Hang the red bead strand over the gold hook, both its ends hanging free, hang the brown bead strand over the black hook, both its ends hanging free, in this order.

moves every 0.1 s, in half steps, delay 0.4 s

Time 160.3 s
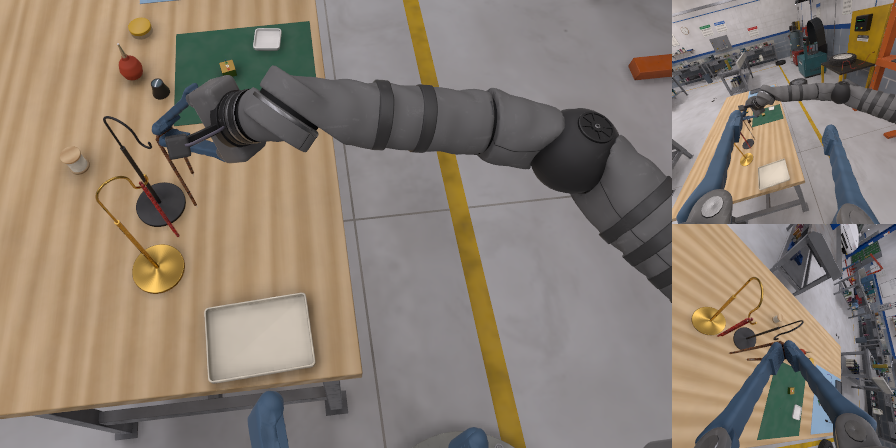C565 R435657361424557530463423552002e567635336 L504592258501529596593536488124e442628185

hold
hold
hold
hold
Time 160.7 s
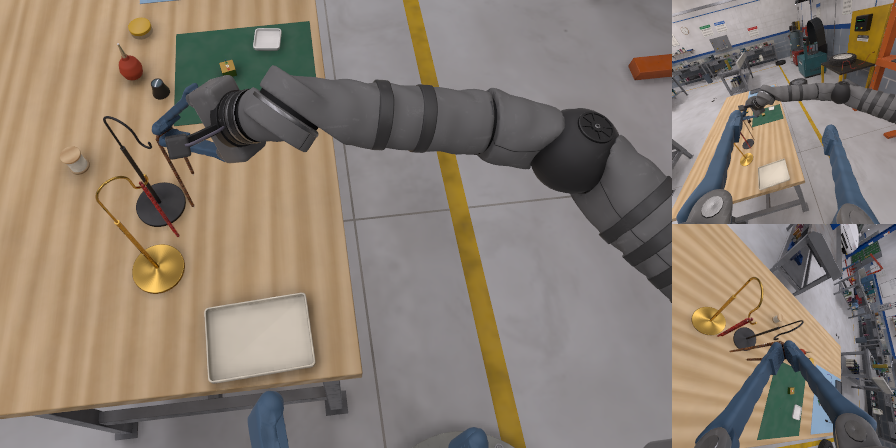C565 R435657361424557530463423552002e567635336 L504592258501529596593536488124e442628185

hold
hold
hold
hold
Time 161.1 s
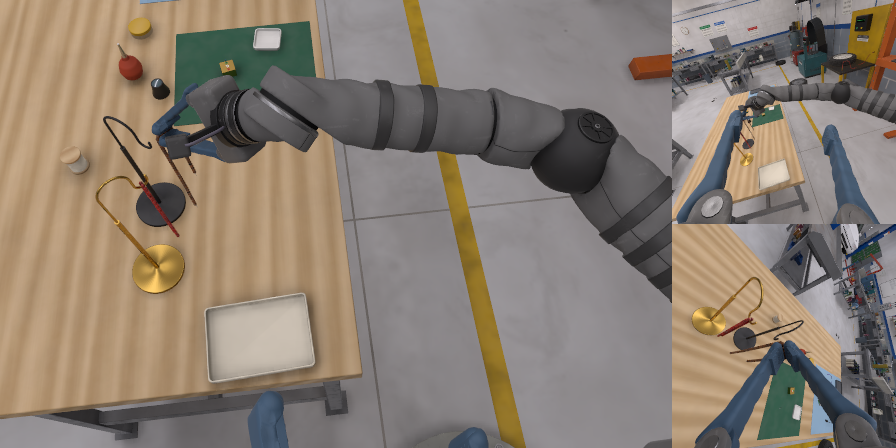C565 R435657361424557530463423552002e567635336 L504592258501529596593536488124e442628185

hold
hold
hold
hold
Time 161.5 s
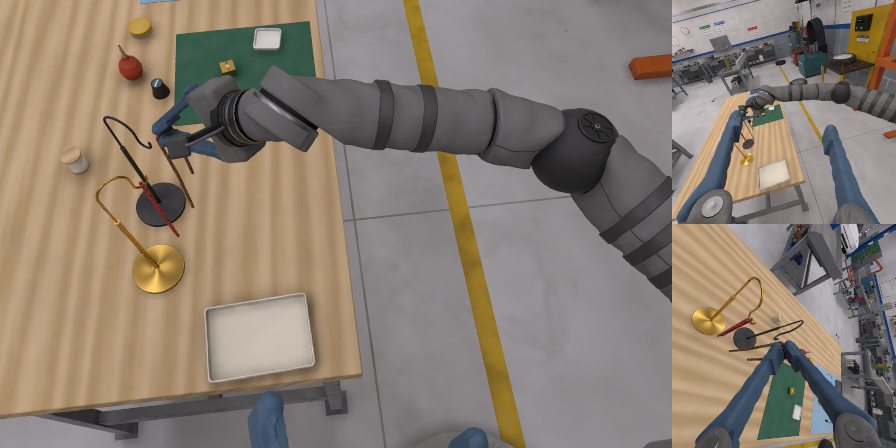C565 R435657361424557530463423552002e567635336 L504592258501529596593536488124e442628185

hold
hold
hold
hold
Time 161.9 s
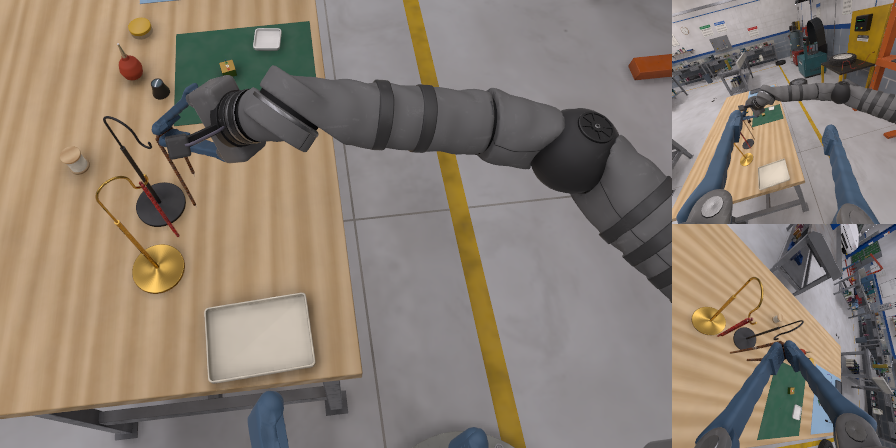C565 R435657361424557530463423552002e567635336 L504592258501529596593536488124e442628185

hold
hold
hold
hold
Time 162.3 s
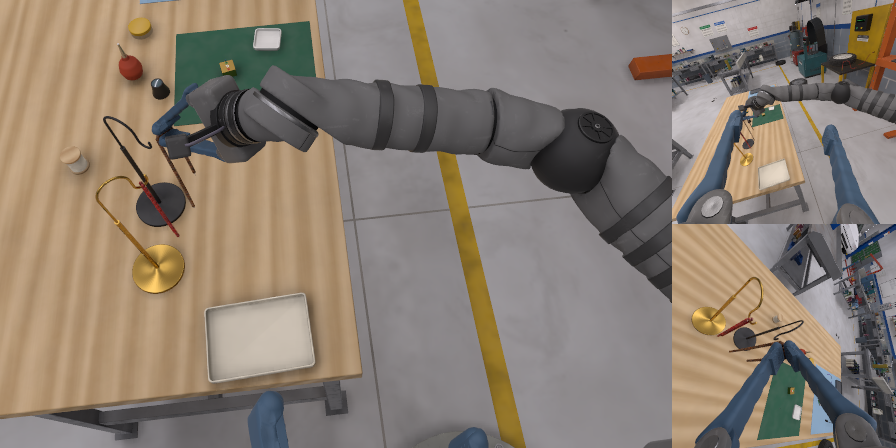C565 R435657361424557530463423552002e567635336 L504592258501529596593536488124e442628185

hold
hold
hold
hold
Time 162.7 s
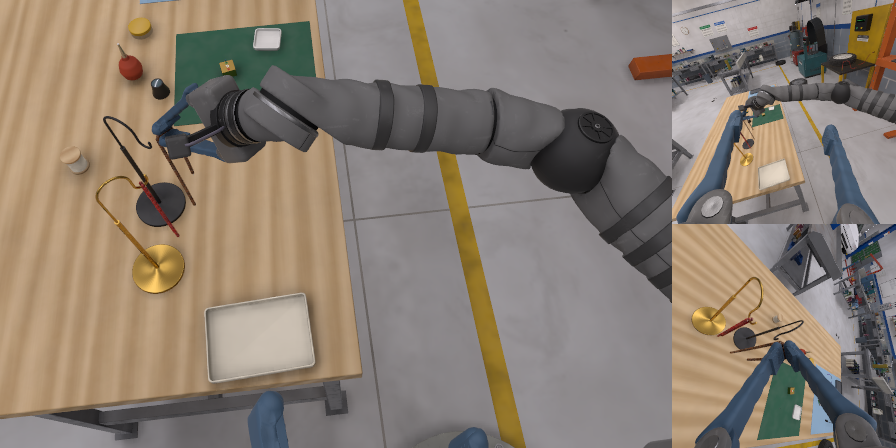C565 R435657361424557530463423552002e567635336 L504592258501529596593536488124e442628185

hold
hold
hold
hold
hold
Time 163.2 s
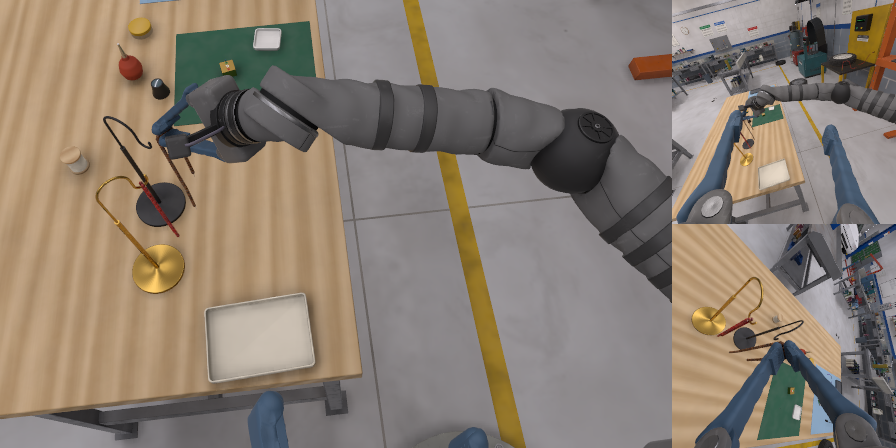C565 R435657361424557530463423552002e567635336 L504592258501529596593536488124e442628185

hold
hold
hold
hold
hold
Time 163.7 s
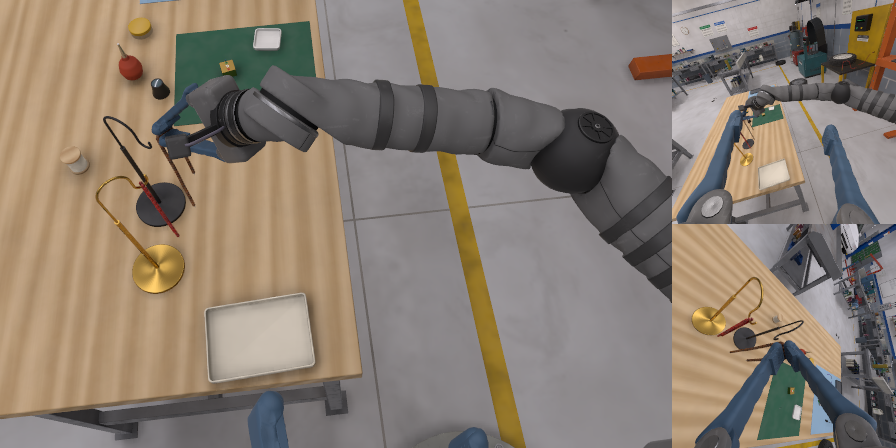C565 R435657361424557530463423552002e567635336 L504592258501529596593536488124e442628185

hold
hold
hold
hold
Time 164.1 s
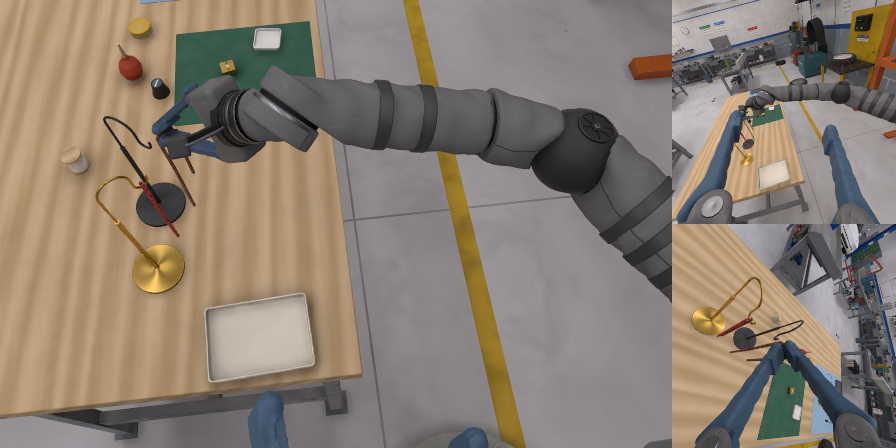C565 R435657361424557530463423552002e567635336 L504592258501529596593536488124e442628185

hold
hold
hold
hold
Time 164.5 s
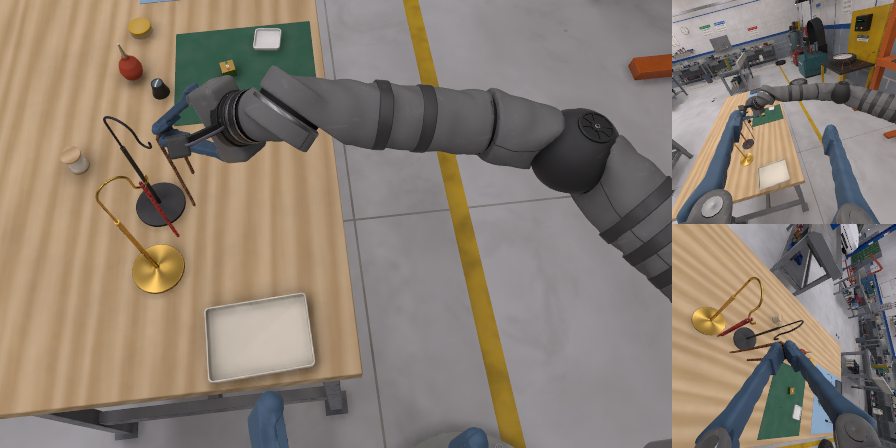C565 R435657361424557530463423552002e567635336 L504592258501529596593536488124e442628185

hold
hold
hold
hold
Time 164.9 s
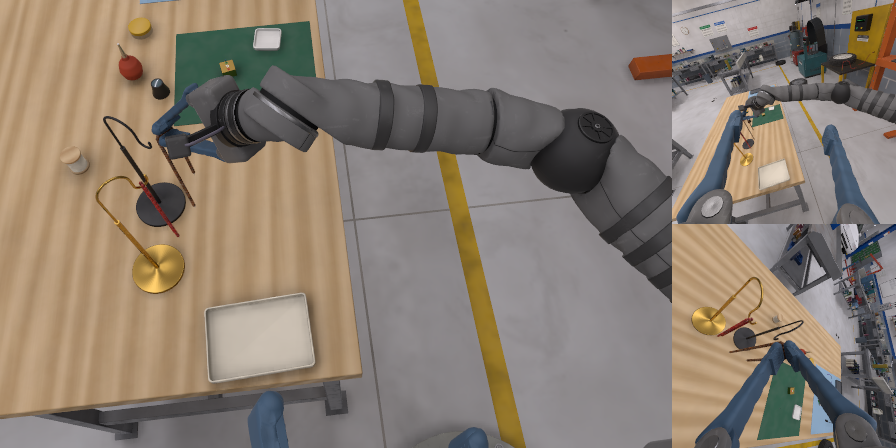C565 R435657361424557530463423552002e567635336 L504592258501529596593536488124e442628185

hold
hold
hold
hold
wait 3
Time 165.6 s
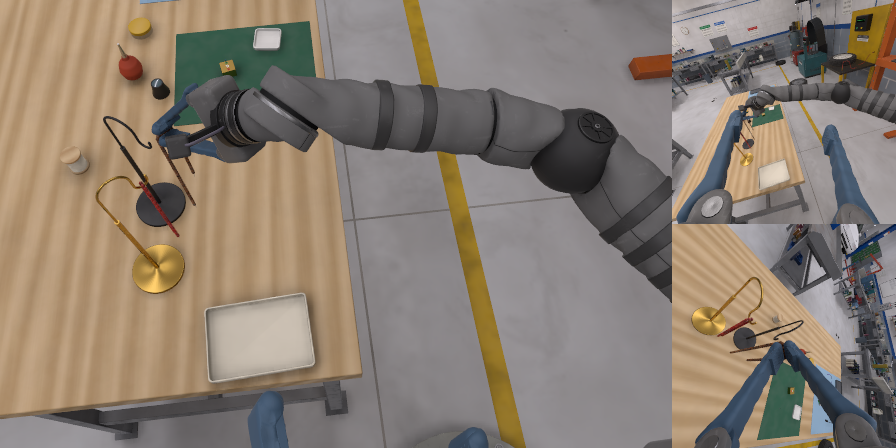C565 R435657361424557530463423552002e567635336 L504592258501529596593536488124e442628185

hold
hold
hold
hold
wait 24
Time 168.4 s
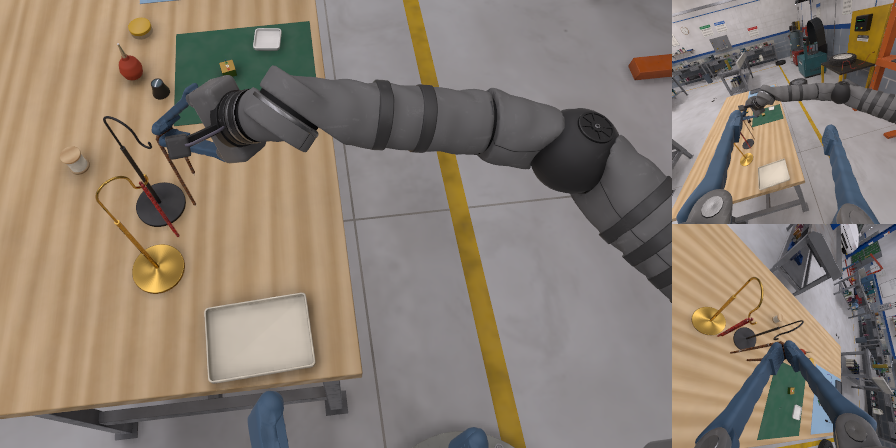C565 R435657361424557530463423552002e567635336 L504592258501529596593536488124e442628185

hold
hold
hold
hold
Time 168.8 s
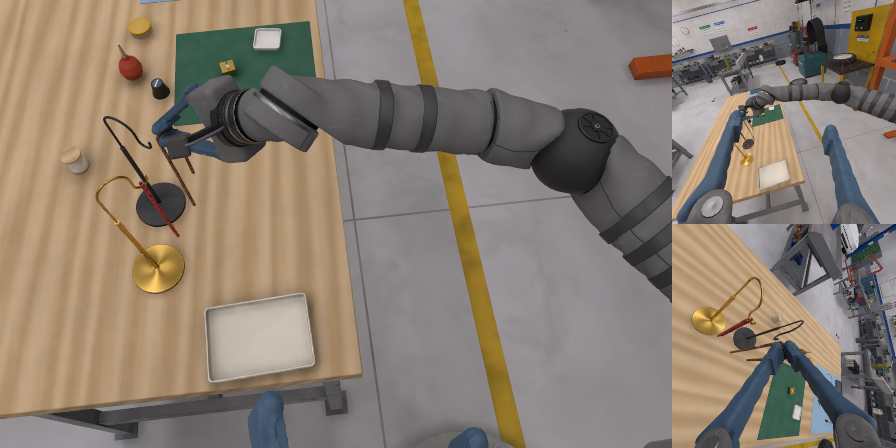C565 R435657361424557530463423552002e567635336 L504592258501529596593536488124e442628185

hold
hold
hold
hold
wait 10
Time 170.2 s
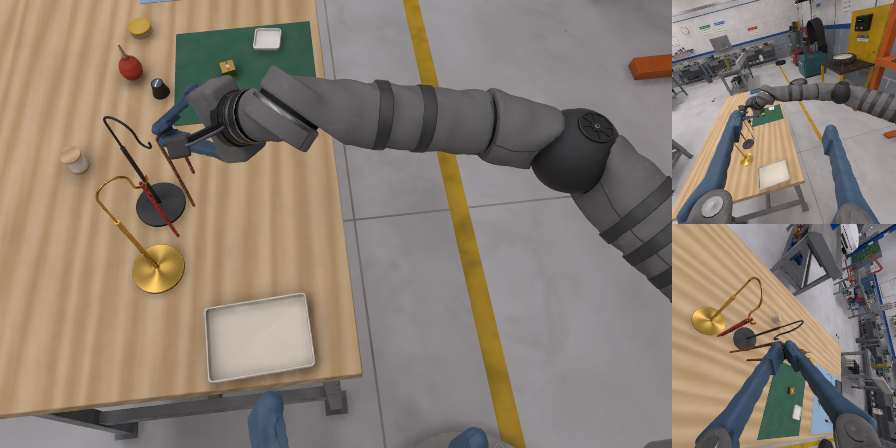C565 R435657361424557530463423552002e567635336 L504592258501529596593536488124e442628185

hold
R496502502
R491502504
R480502506
R470500510
R461500513
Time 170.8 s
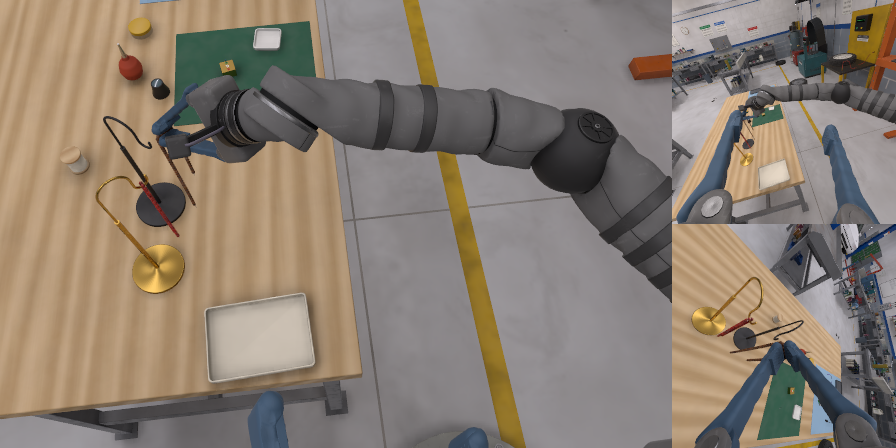C565 R435657361424557530463423552002e567635336 L504592258501529596593536488124e442628185

R456502518
R458504519
R466508524
R482514529
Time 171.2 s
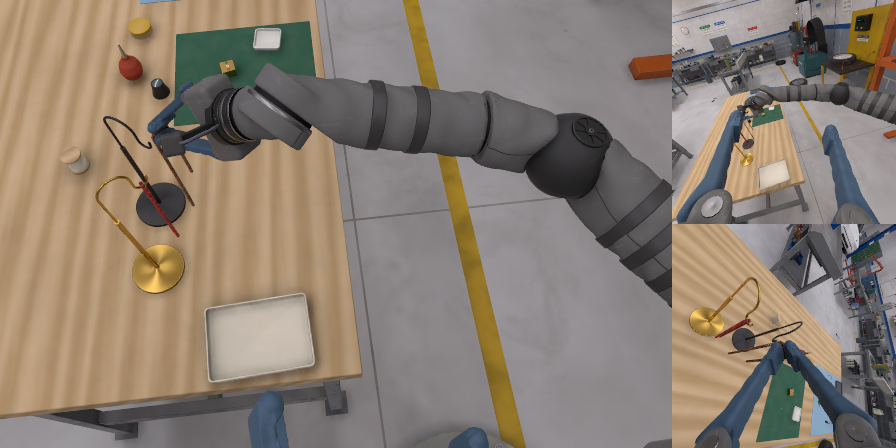C565 R433658362424558530462423552002e564635334 L504592258501529596593536488124e442628185

R496520533
R504528531
R508534529
R507542519
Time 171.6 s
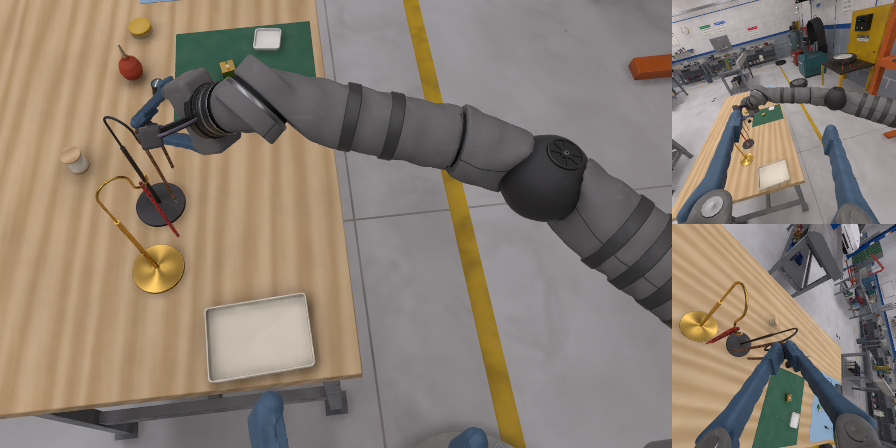C565 R426658365424558530462424552002e556635326 L504592258501529596593536488124e442628185

R504548512
R502556504
R500560500
R500556500
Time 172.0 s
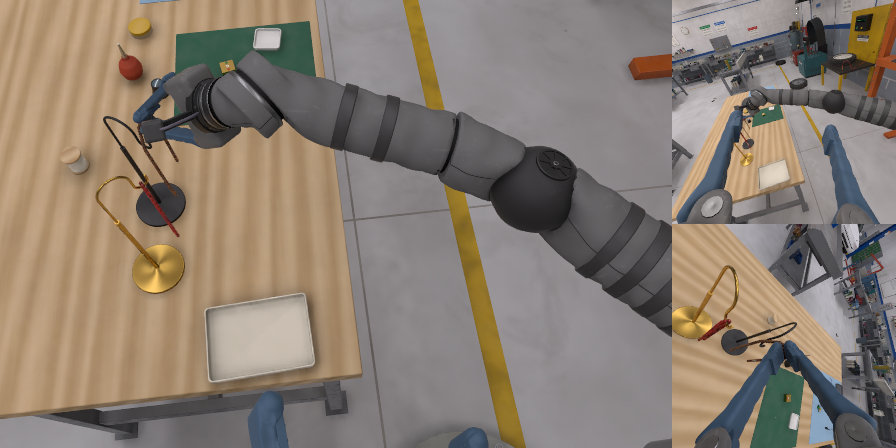C565 R426662370424558530463423552002e554637325 L504592258501529596593536488124e442628185

R501552498
R499538497
R499528497
hold
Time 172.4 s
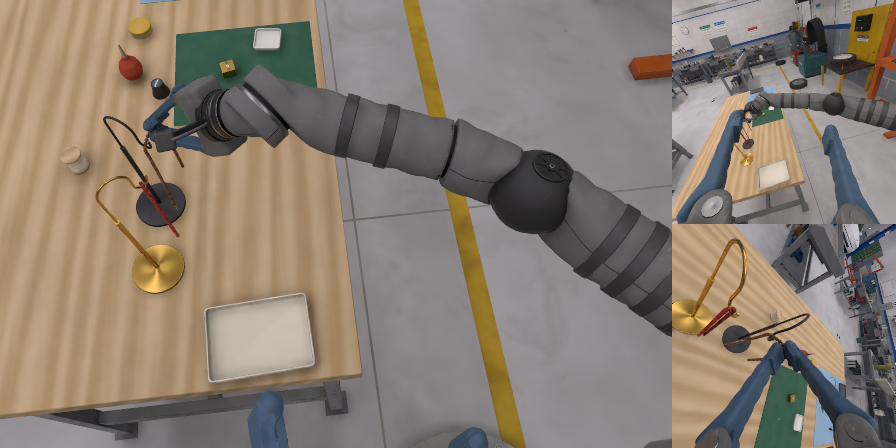C565 R426670371424557530463423552002e555641326 L504592258501529596593536488124e442628185

hold
hold
hold
hold
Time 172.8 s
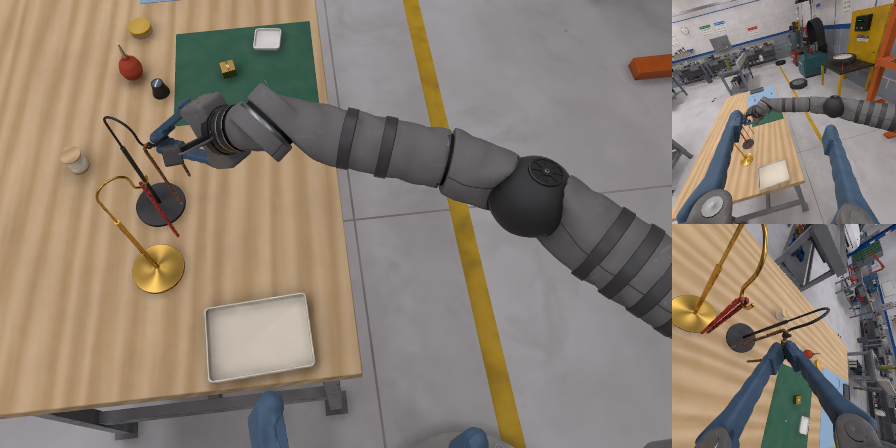C565 R426676371424557530463423552002e556645327 L504592258501529596593536488124e442628185

hold
hold
hold
hold
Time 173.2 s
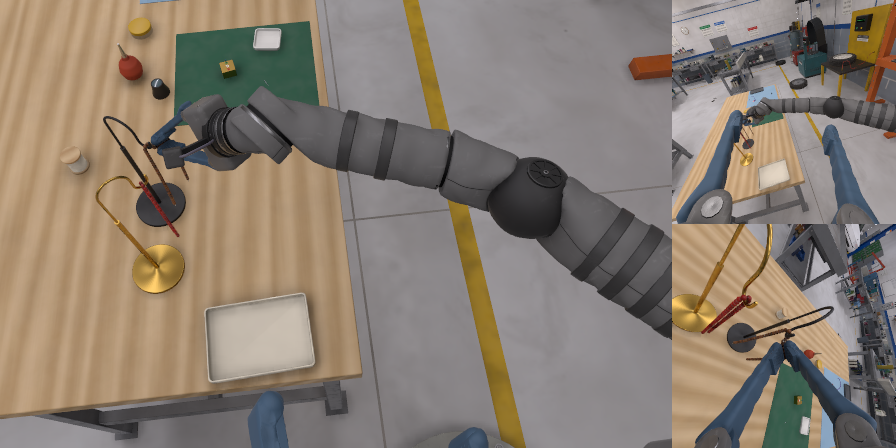C565 R426678371424557530463423552002e556646327 L504592258501529596593536488124e442628185

hold
hold
hold
hold
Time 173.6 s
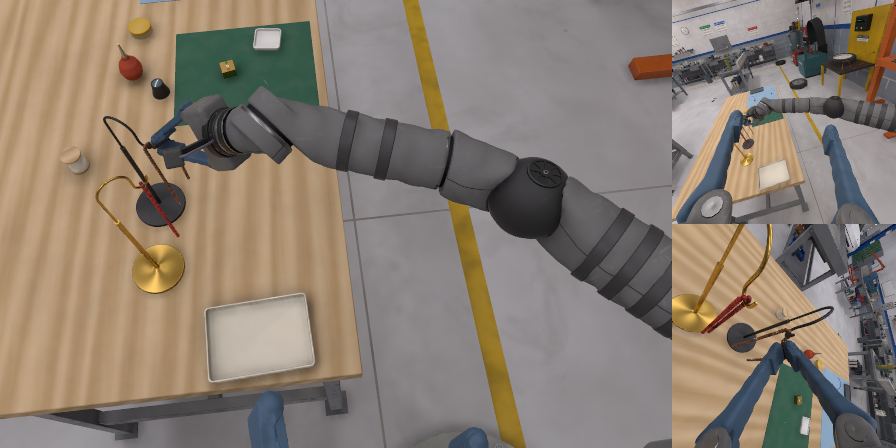C565 R426678371424557530463423552002e556646327 L504592258501529596593536488124e442628185

hold
hold
hold
hold
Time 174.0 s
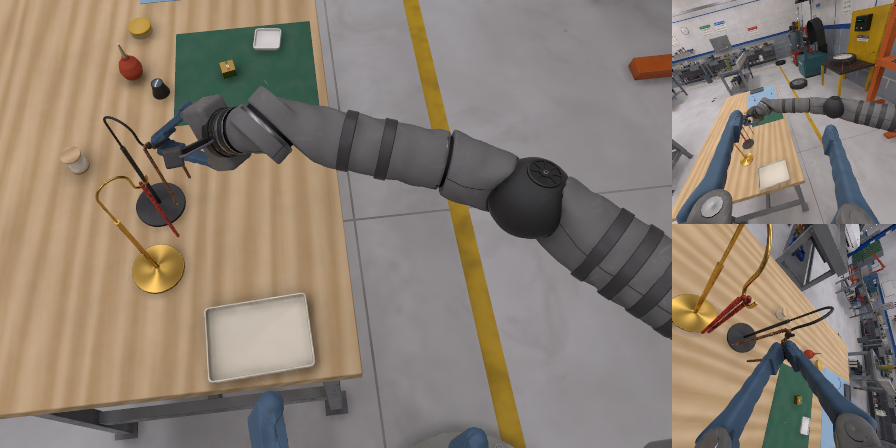C565 R426678371424557530463423552002e556646327 L504592258501529596593536488124e442628185

hold
hold
hold
hold
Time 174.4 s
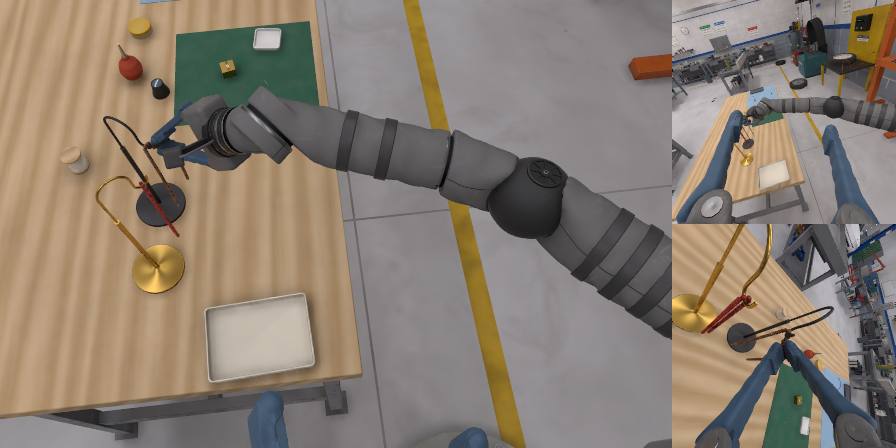C565 R426678371424557530463423552002e556646327 L504592258501529596593536488124e442628185

hold
hold
hold
hold
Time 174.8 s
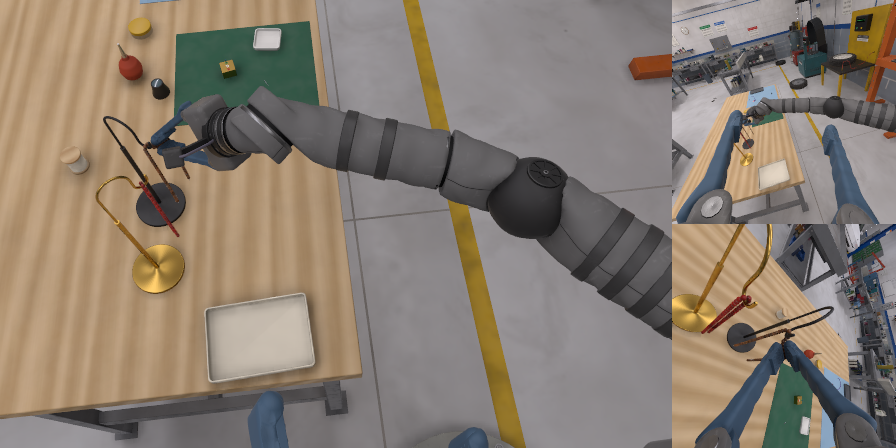C565 R426678371424557530463423552002e556646327 L504592258501529596593536488124e442628185

hold
hold
hold
hold
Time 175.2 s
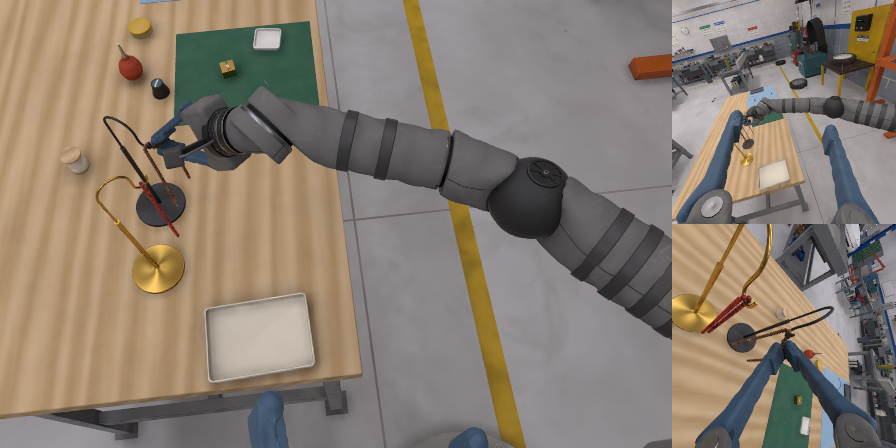C565 R426678371424557530463423552002e556646327 L504592258501529596593536488124e442628185

hold
hold
hold
hold
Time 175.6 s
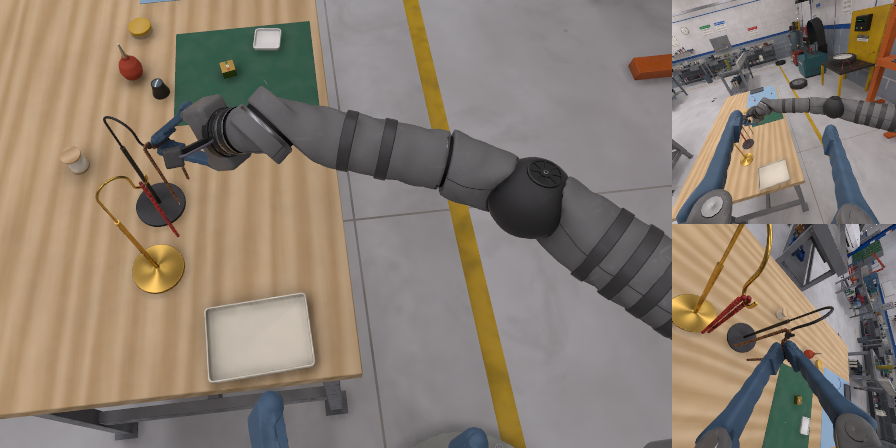C565 R426678371424557530463423552002e556646327 L504592258501529596593536488124e442628185

hold
hold
hold
hold
hold
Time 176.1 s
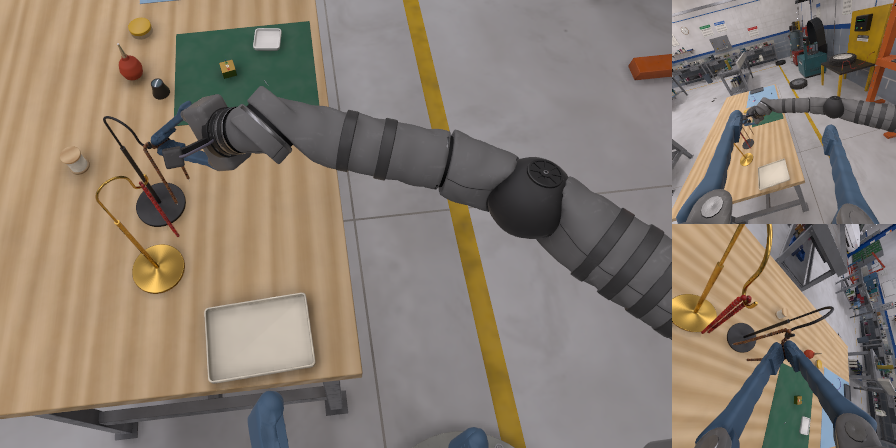C565 R426678371424557530463423552002e556646327 L504592258501529596593536488124e442628185

hold
hold
hold
hold
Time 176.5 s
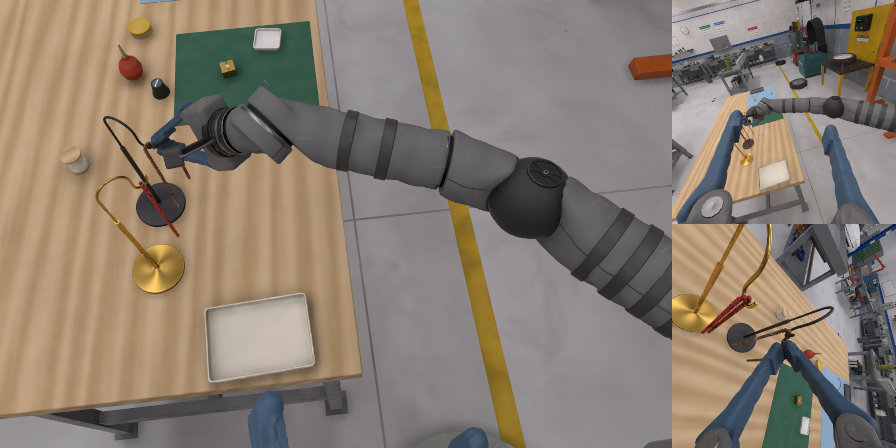C565 R426678371424557530463423552002e556646327 L504592258501529596593536488124e442628185

hold
hold
hold
hold
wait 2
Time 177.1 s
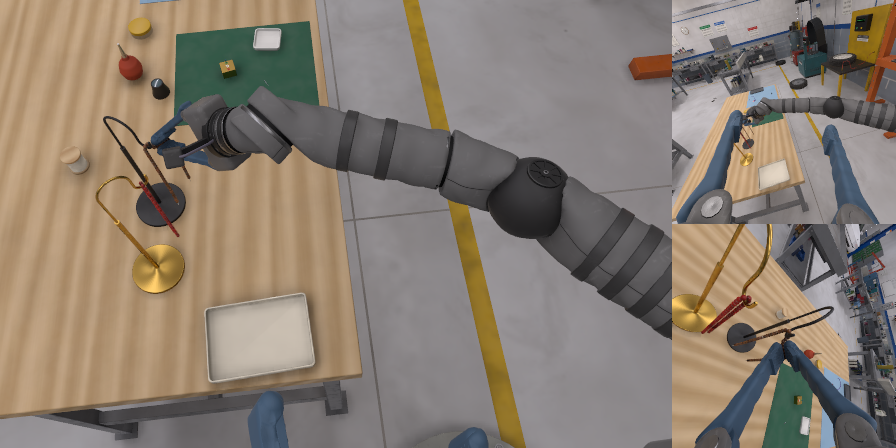C565 R426678371424557530463423552002e556646327 L504592258501529596593536488124e442628185

hold
hold
R500500500500500500538
hold
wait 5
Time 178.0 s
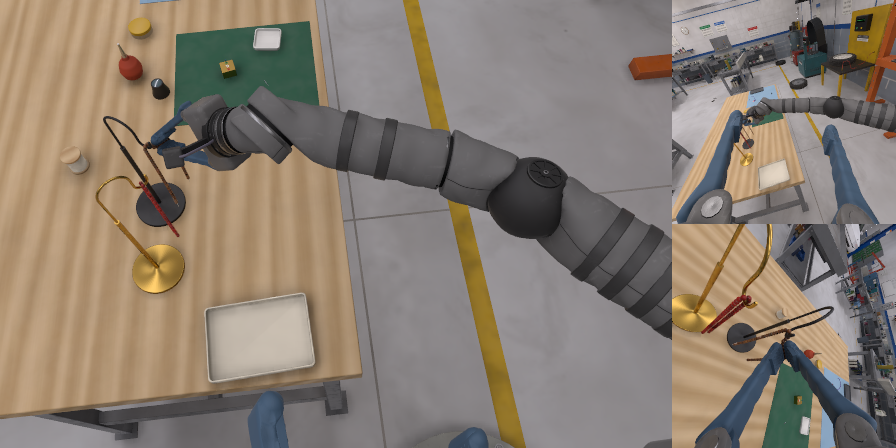C565 R426678371424557530463423552002e556646327 L504592258501529596593536488124e442628185

hold
hold
hold
hold
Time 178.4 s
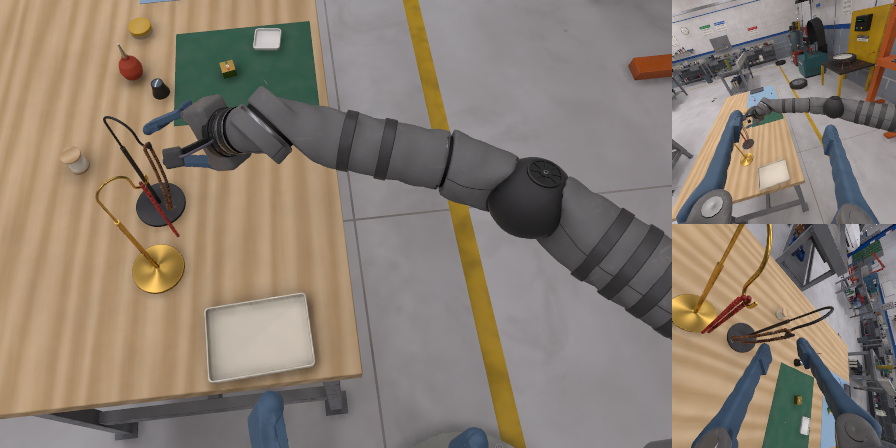C565 R426678371424557530463423552040e556646327 L504592258501529596593536488124e442628185

R504500500
R507500500
R518500497
R528500494498500499500
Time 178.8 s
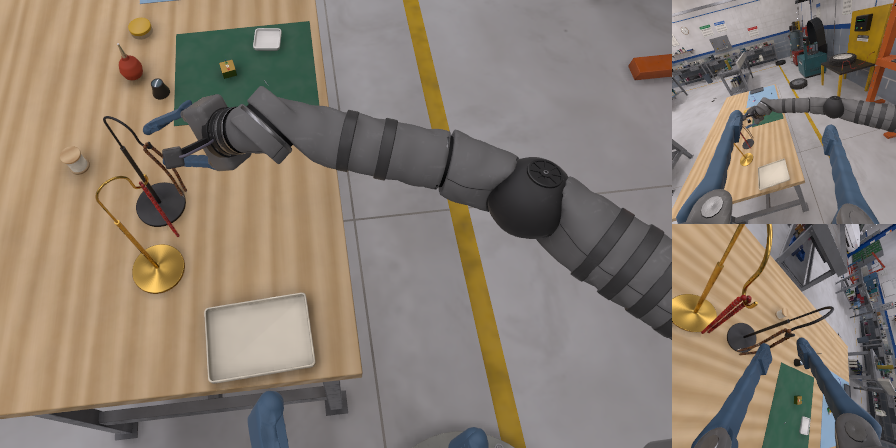C565 R426678371424557530463423552040e556646327 L504592258501529596593536488124e442628185

R545496488496502495500
R562492484495502490500
R579482476490504482500
R594476469485504474500
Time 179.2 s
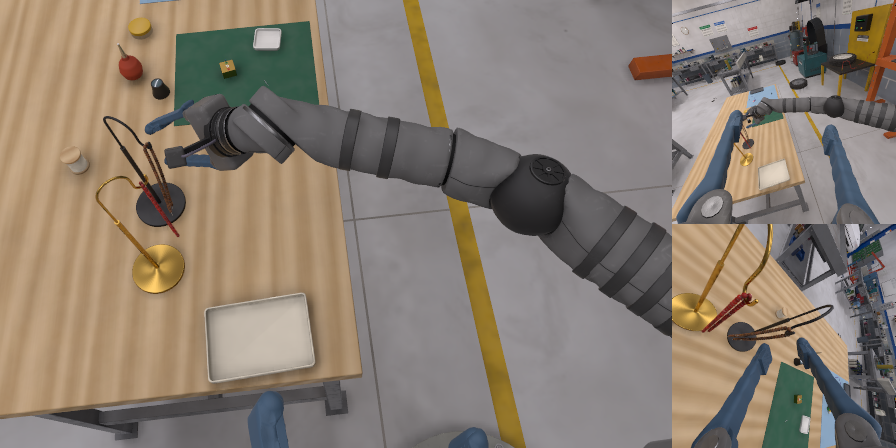C565 R427678371424557530463423552040e557646328 L504592258501529596593536488124e442628185

R605470464480506468500
R610464460478506463500
R605464459478506463500
R593466464479504466500
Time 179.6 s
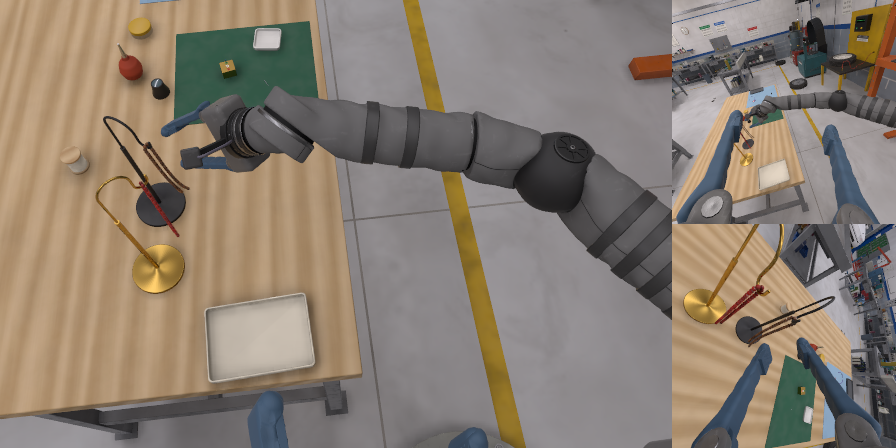C565 R436677368427561530460426554040e566644336 L504592258501529596593536488124e442628185

R575474471482504472500
R551480478487502480500
R532488487491502485500
hold
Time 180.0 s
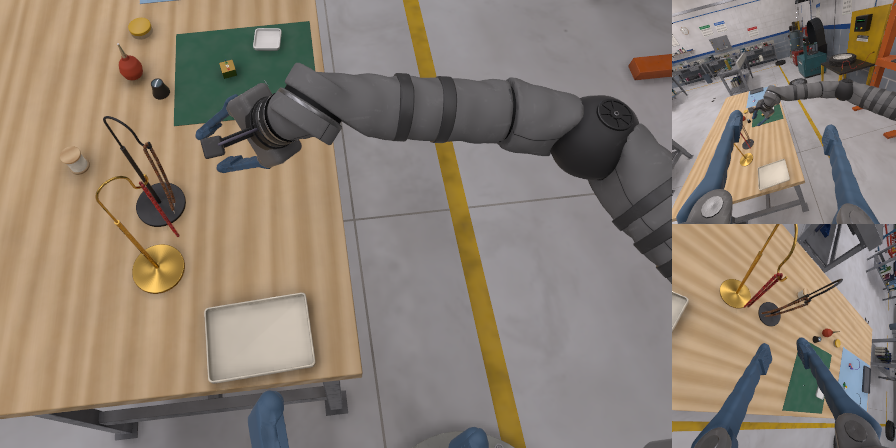C565 R452671363439575525451439562040e574634342 L504592258501529596593536488124e442628185

R507498497
hold
R500500500500500500500
R500500500
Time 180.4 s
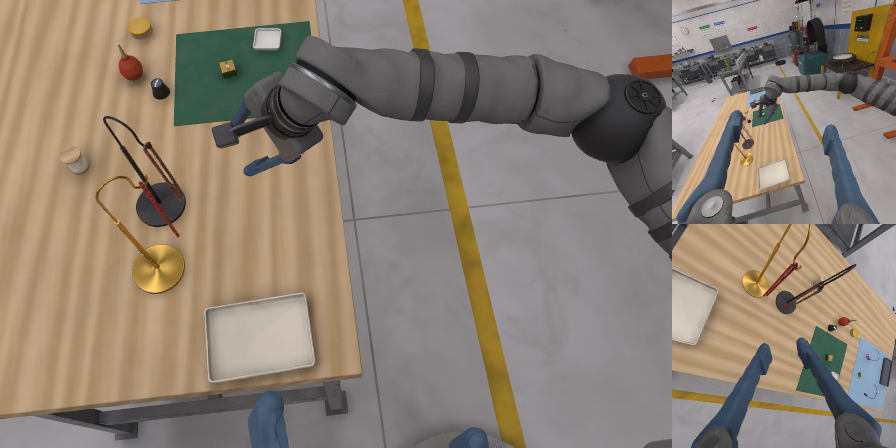C565 R461668359448583521446450567040e577627342 L504592258501529596593536488124e442628185

hold
hold
hold
hold
